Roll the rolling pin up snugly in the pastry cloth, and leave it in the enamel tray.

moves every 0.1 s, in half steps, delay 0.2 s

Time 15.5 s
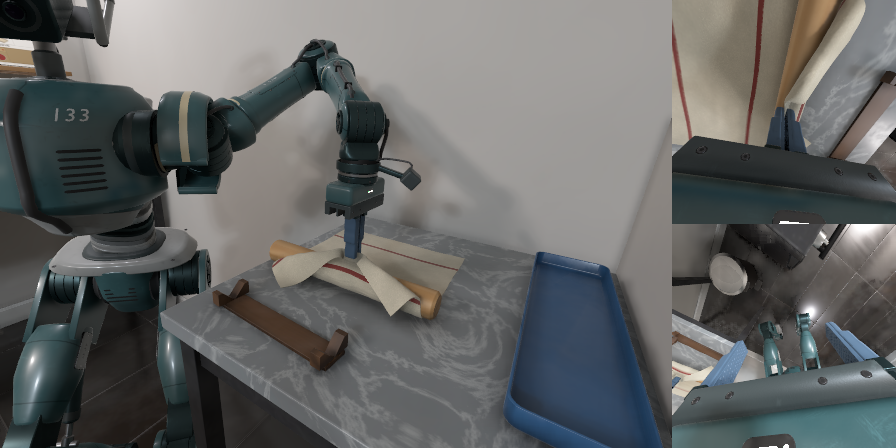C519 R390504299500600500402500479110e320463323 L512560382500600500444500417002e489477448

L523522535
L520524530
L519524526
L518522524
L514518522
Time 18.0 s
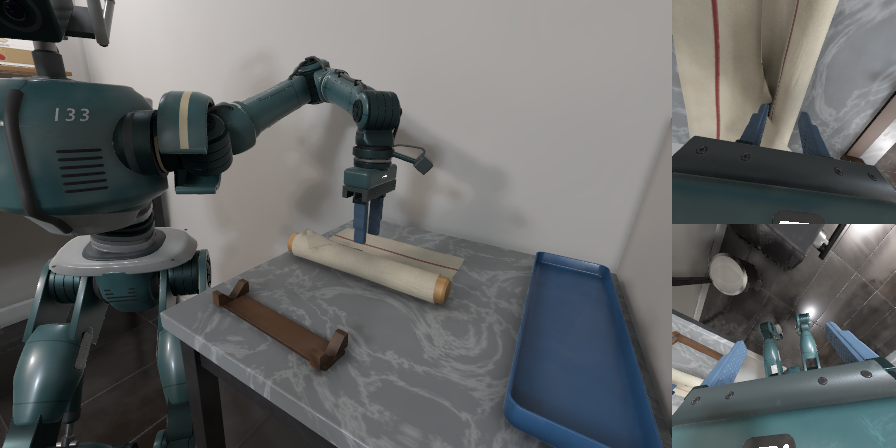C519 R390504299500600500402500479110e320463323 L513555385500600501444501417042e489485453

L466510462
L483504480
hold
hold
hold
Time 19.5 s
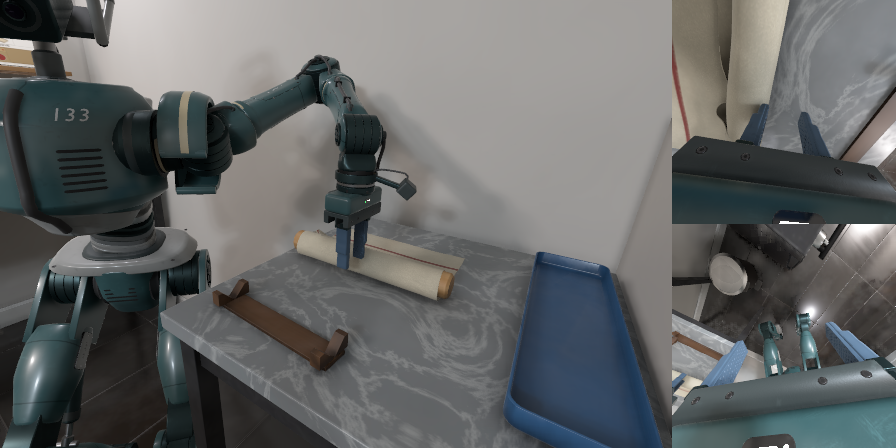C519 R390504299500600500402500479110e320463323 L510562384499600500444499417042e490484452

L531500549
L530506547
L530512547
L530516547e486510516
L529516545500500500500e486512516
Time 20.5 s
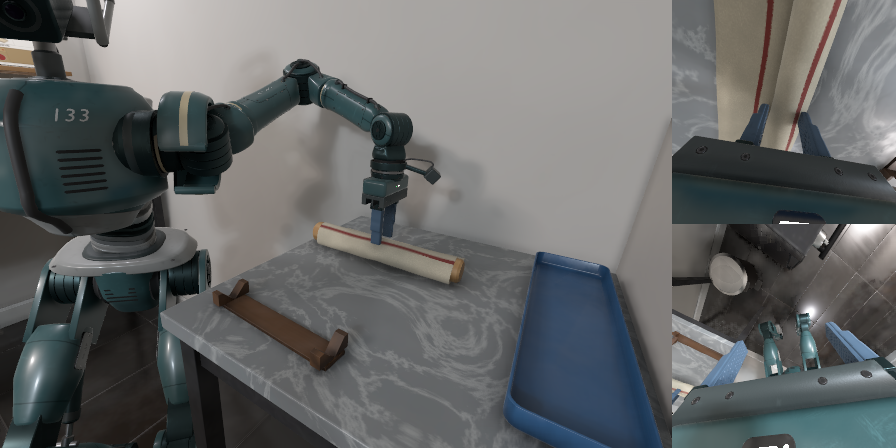C519 R390504299500600500402500479110e320463323 L528561410500600500444499417042e478485462

L530504547
L529508545
L527514542
L526518536
L516520525
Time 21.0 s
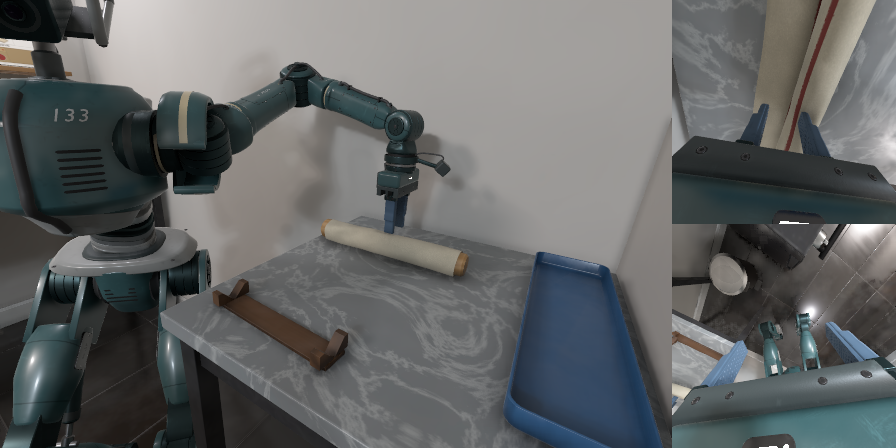C519 R390504299500600500402501479110e320463323 L535562421500600499444499417042e477487464

L510518515
L504510507
L503500501
L502496499
L502494499
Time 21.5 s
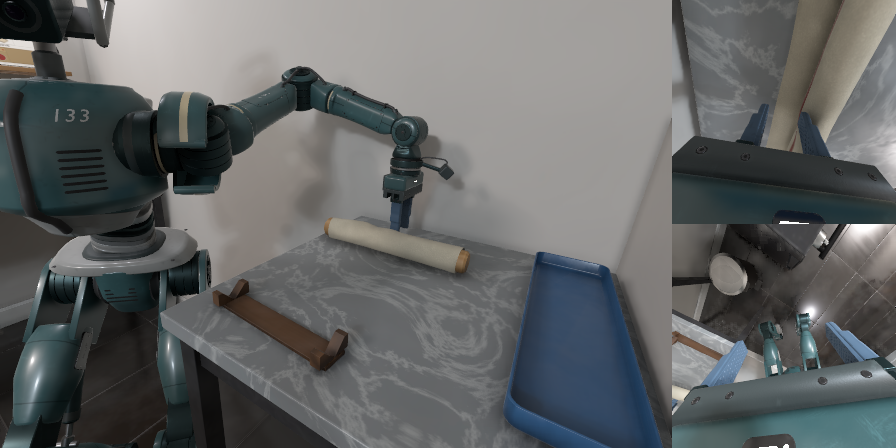C519 R390504299500600500402500479110e320463323 L538564425500600499444499417042e477489464

L500486500
L498476497502500499505
L487470480
L474472460500500500503
L459484441
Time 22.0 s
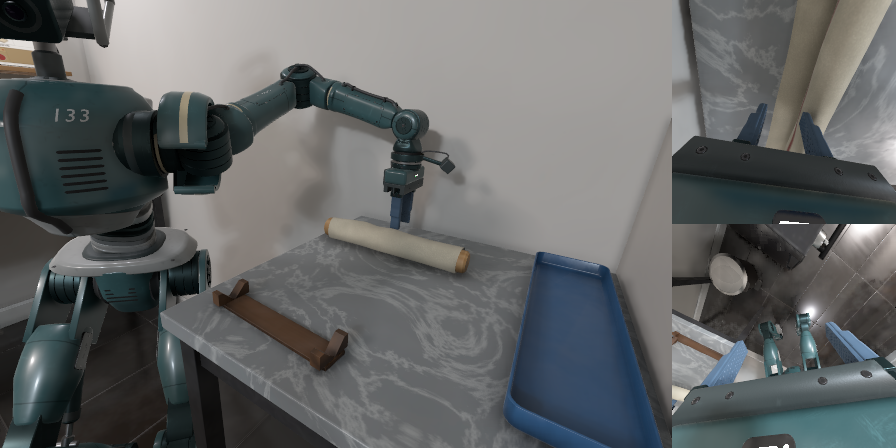C519 R390504299500600500402500479110e320463323 L537559424500600500444500417047e476486464

L452496429
L447504422
L449506425
L462506441
L474504460
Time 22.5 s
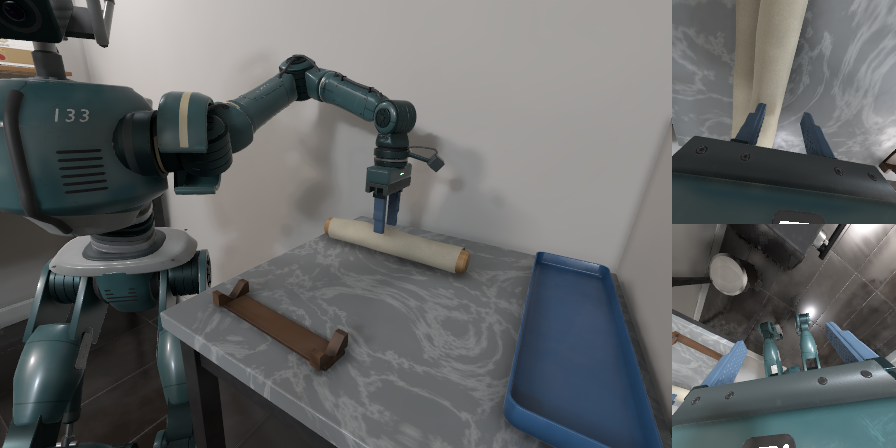C519 R390504299500600500402500479110e320463323 L523557403500600501444501417049e478482460

L486502478498500501500
hold
hold
hold
L502522503
L502546506
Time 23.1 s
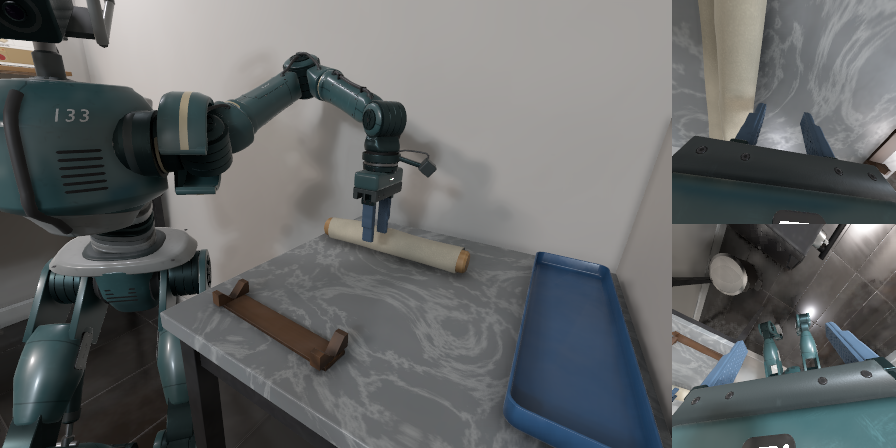C519 R390504299500600500402500479110e320463323 L521558399500600500444500417049e480482459

L502554506
L505546508
L514518522
L527486538
L532468546
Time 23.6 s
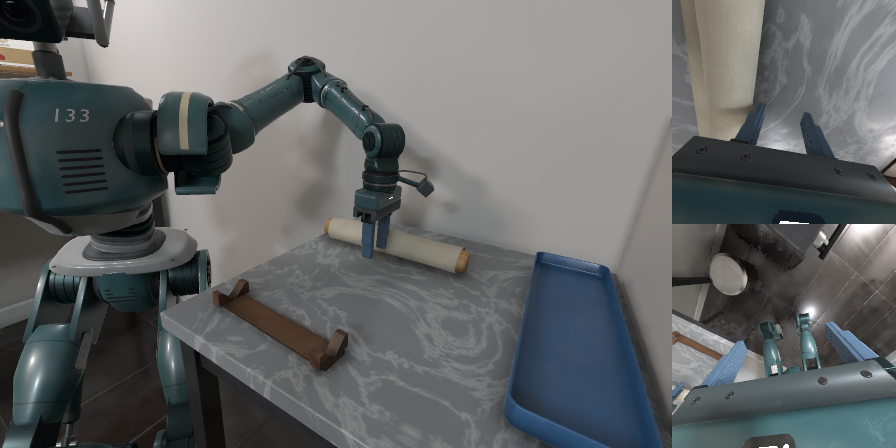C519 R390504299500600500402500479110e320463323 L523569402500600500444500417049e482484458

L533466548
L531476549
L533484550
L533492548
L534498549
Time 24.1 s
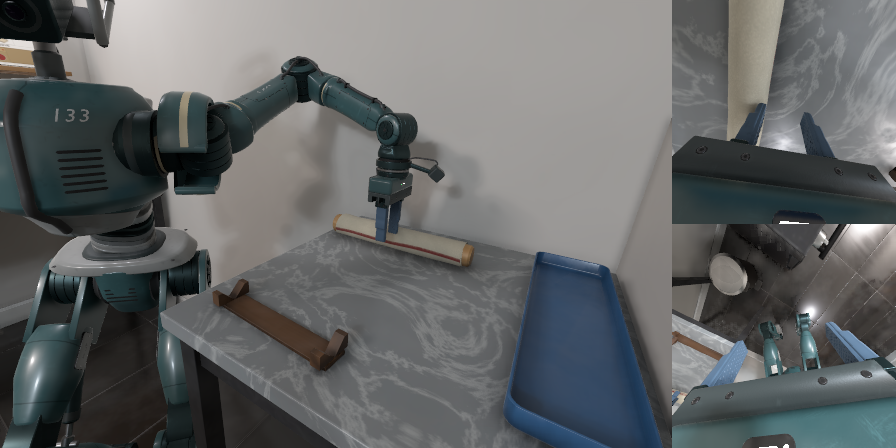C519 R390504299500600500402500479110e320463323 L531561415500600499444499417049e477484462

L534504549
L531508549
L528512544
L524516537
L516514525
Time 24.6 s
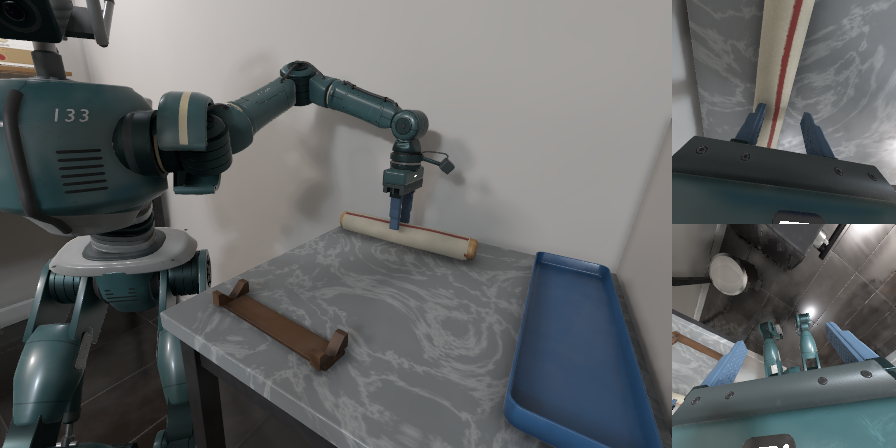C519 R390504299500600500402501479110e320463323 L539561427500600500444500417049e477487463

L513512516500500500515
L508508509
L504506507500500500516
L502512503
L501522502
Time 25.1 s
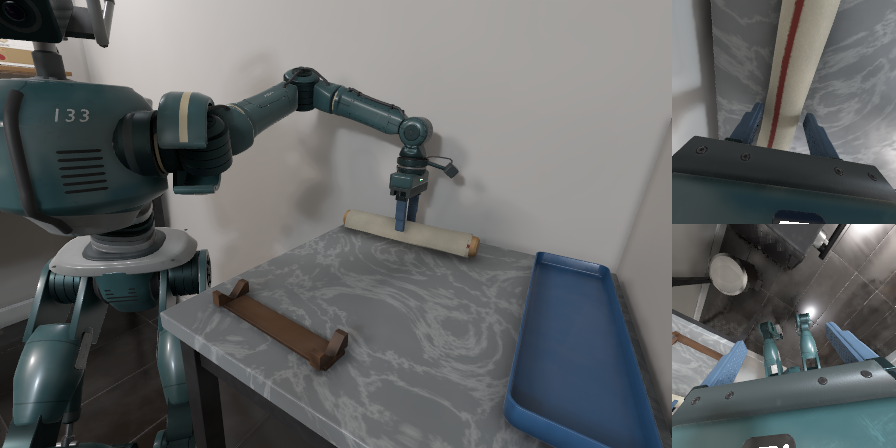C519 R390504299500600500402500479110e320463323 L543565433500600499444499417066e478489464

L500524500
L500520500
L500510500
hold
hold
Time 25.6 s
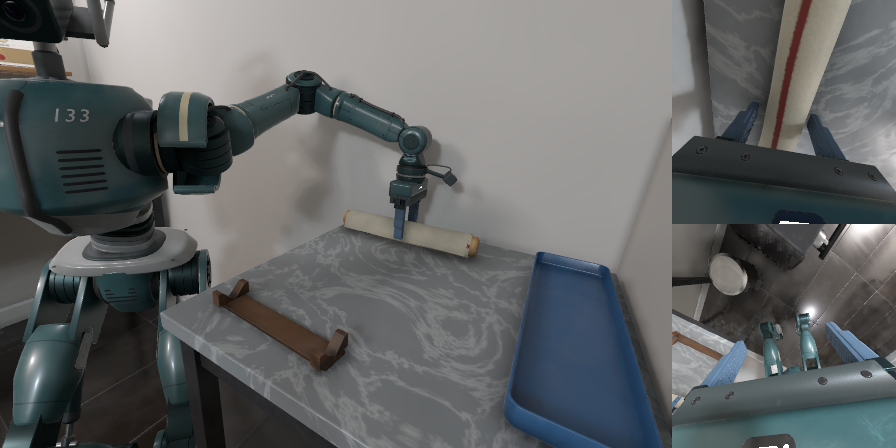C519 R390504299500600500402500479110e320463323 L543570433500600499444499417069e479491464

L500500500500500500460
L500500500500500500460
L500500500500500500460
L500500500500500500460
L500500500502500499460
L500500500502500499490
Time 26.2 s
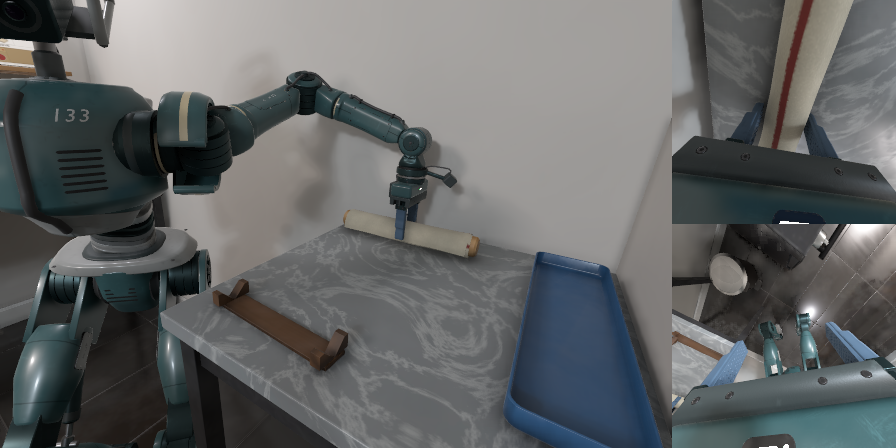C519 R390504299500600500402500479110e320463323 L543570433500600499444499417048e479491464

L500500500500500500490
L500500500500500500490
hold
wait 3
L500490500500498500500
L500480500
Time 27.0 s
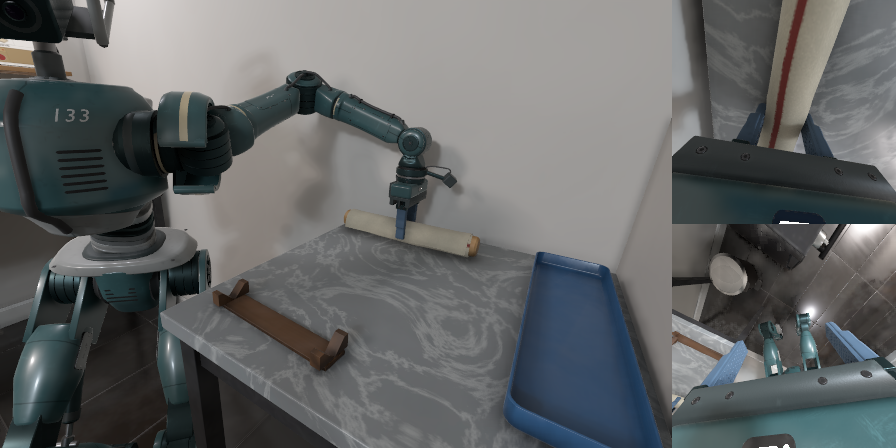C519 R390504299500600500402500479110e320463323 L543570433500600500444500417047e479491464

L502464496497494499500
L505452490497488499500
L510448482497482499500
L517452470496476500500
L523462459494470499500
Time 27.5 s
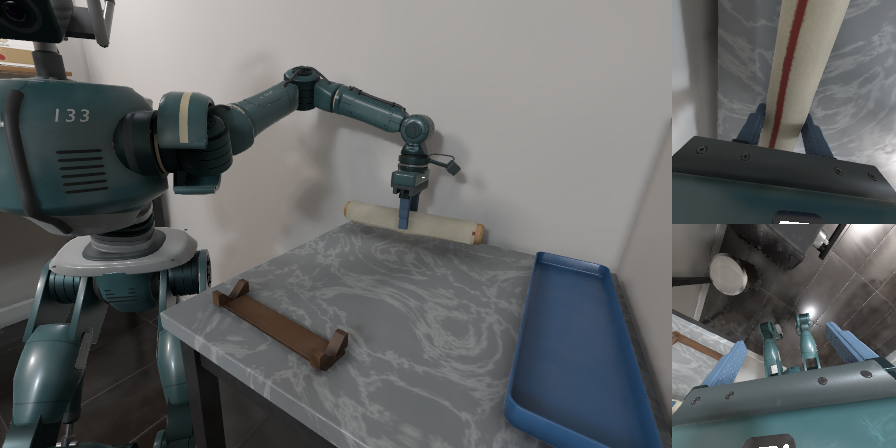C519 R390504299500600500402500479110e320463323 L544560431500600498451499413047e478487463

L527474449493466497500
L530484443493466497500
L533490441493466497500
L535494439494464499500
L534494438492464498500
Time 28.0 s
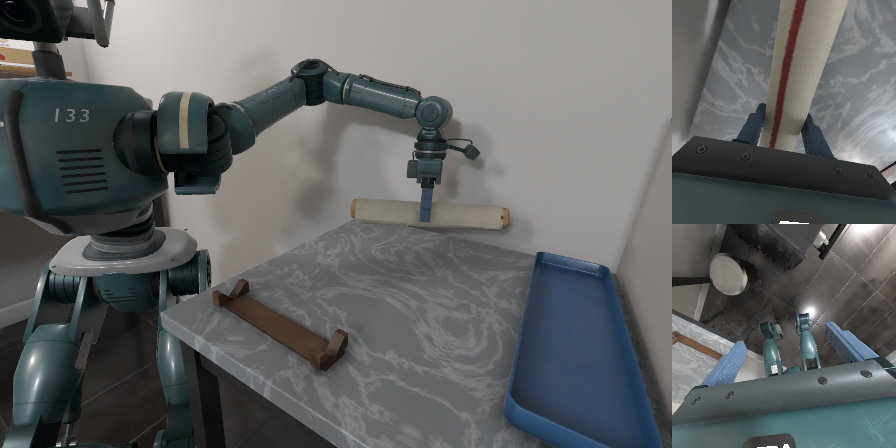C519 R390504299500600500402500479110e320463323 L552554417503600493480494402047e486485456

L534492438492466498500
L533492441493466497500
L533494441493466497500
L535494439493466497500
L535496437494464499500
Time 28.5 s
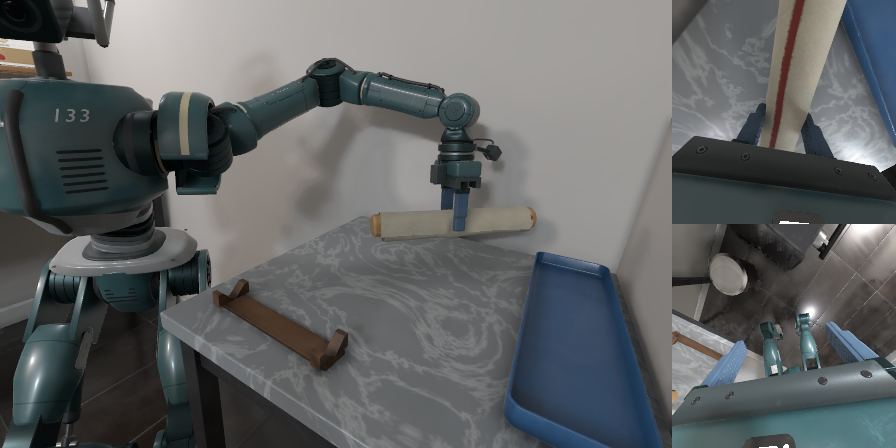C519 R390504299500600500402500479110e320463323 L562553400507599489513488402047e496486447

L536498434494466499500
L538500433493466497500
L540502429493466497500
L540504426493464497500
L540504426493464497500
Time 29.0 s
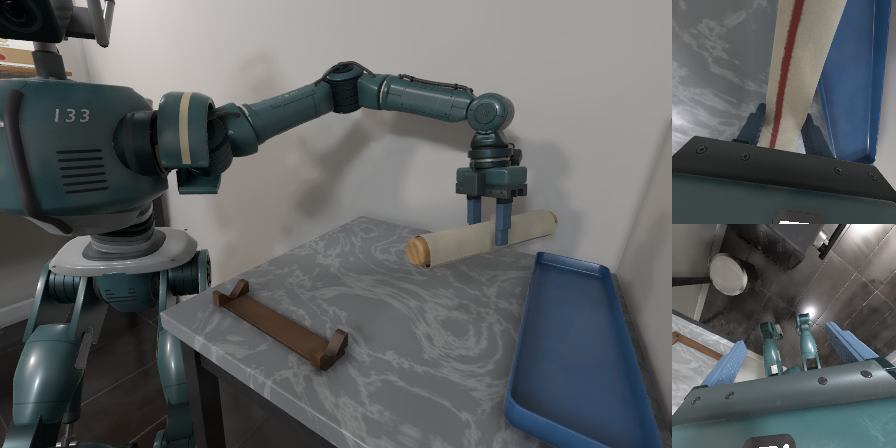C519 R390504299500600500402500479110e320463323 L572553382512598486544482412047e506490434

L542504428493466497500
L541504431493468497500
L531504444493474497500e527562454
L522504457496482498500e520570461
L520500468496486498500e516584461
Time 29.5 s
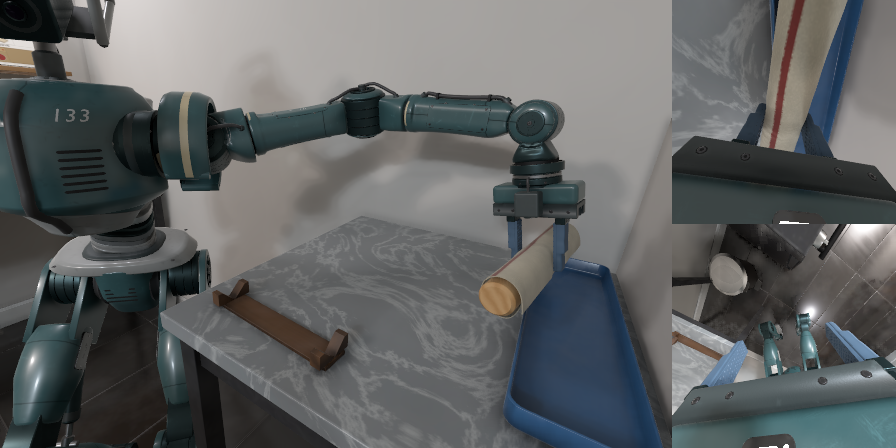C519 R390504299500600500402500479110e320463323 L583555362518597485569477432047e515504418

L519504471496486498500e512604445
L522510464496482498500e505594423
L521516455498482497500
L518514462499486498500
L514508477499490498500
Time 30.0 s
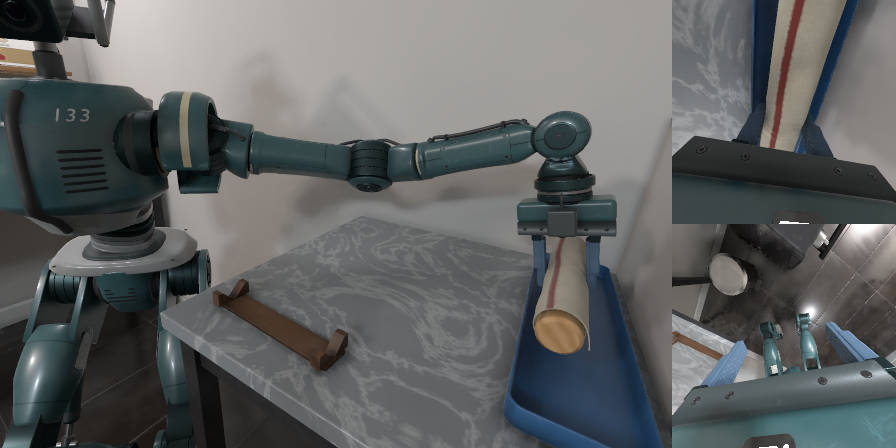C519 R390504299500600500402500479110e320463323 L589560352520597485579475444047e517527402

L507502488
L502498496
hold
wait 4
L498494501
hold
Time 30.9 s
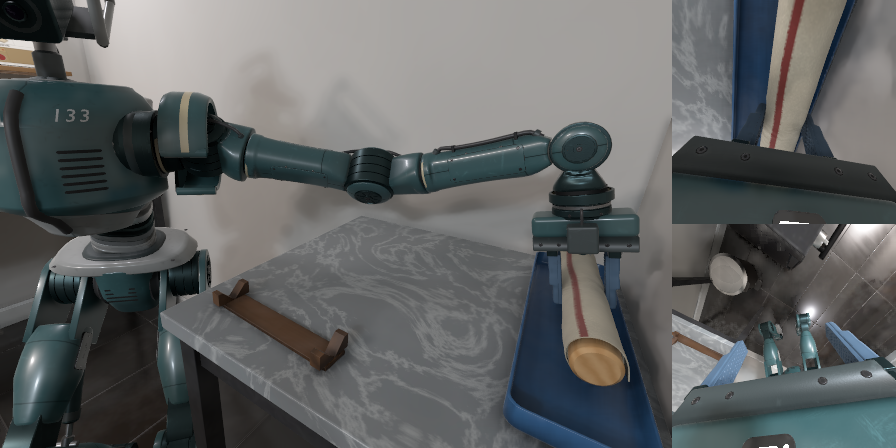C519 R390504299500600500402500479110e320463323 L590561350521597486580475446047e517527396

L500496500
hold
hold
hold
L498500501
L498506501
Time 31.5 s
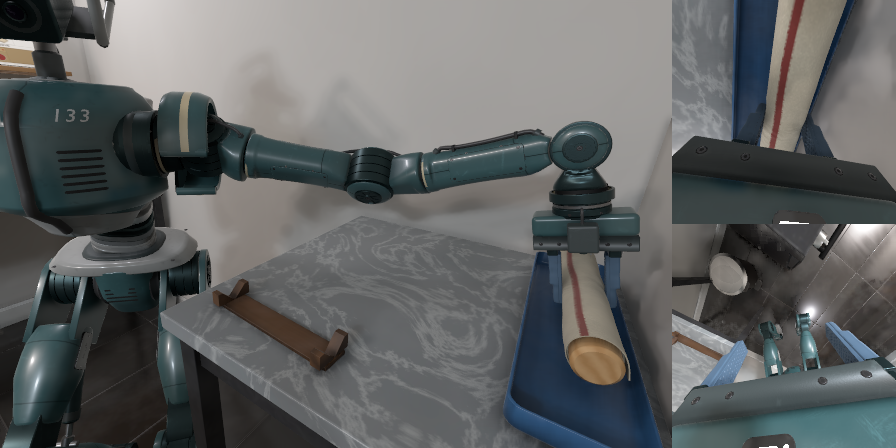C519 R390504299500600500402500479110e320463323 L590560350521597486580475446047e517527396

L498508501
L497508499499500498500
L497506499
L497508499
L497508499
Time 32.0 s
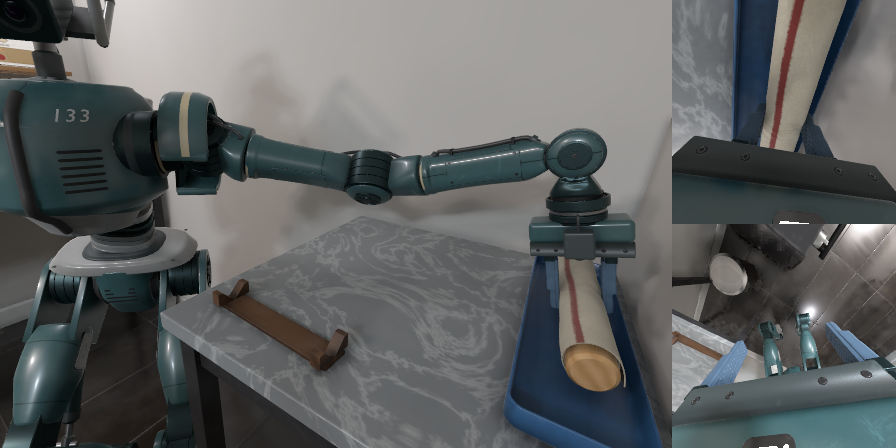C519 R390504299500600500402500479110e320463323 L590563350522597485580474446047e517529398

L497508499
L498508501
L498508501
L498508501
L498506501
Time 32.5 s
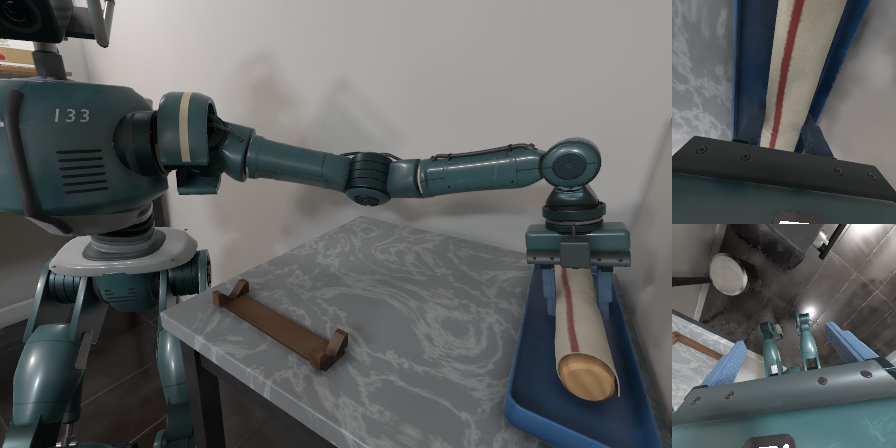C519 R390504299500600500402500479110e320463323 L589566350521597485580474446047e517530399

L498508501
L500508500
L500496500
hold
hold
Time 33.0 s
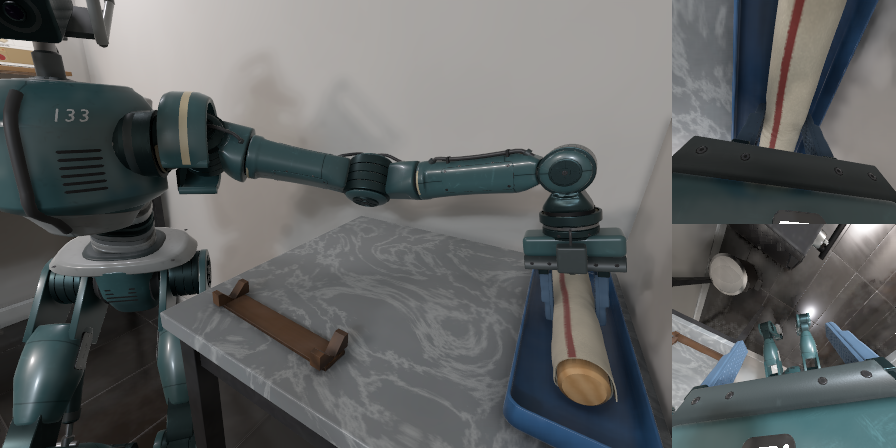C519 R390504299500600500402500479110e320463323 L589567350522597485580474446047e516530400

hold
hold
hold
L500500500
L500504500500500500515
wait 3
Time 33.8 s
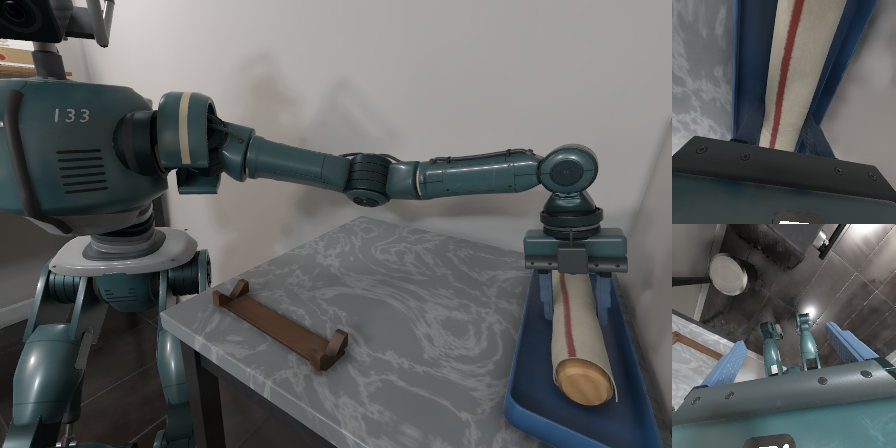C519 R390504299500600500402500479110e320463323 L589568350521597485580474446062e516530400

L498498501
L497488502
L495476503
L492460505
L485444510500500500504
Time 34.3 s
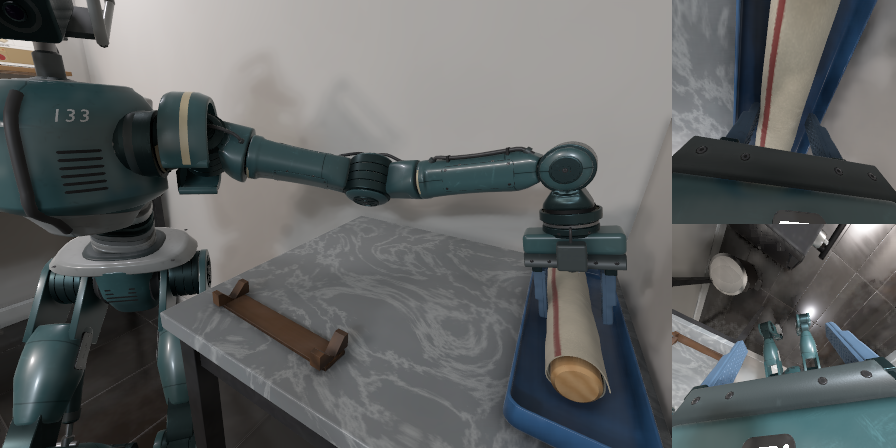C519 R390504299500600500402500479110e320463323 L588565350521597485580474446062e517530401

L475434516
L467434523500500500505
L469452522e498466549
L474470515e497490528
L479478511e498516508
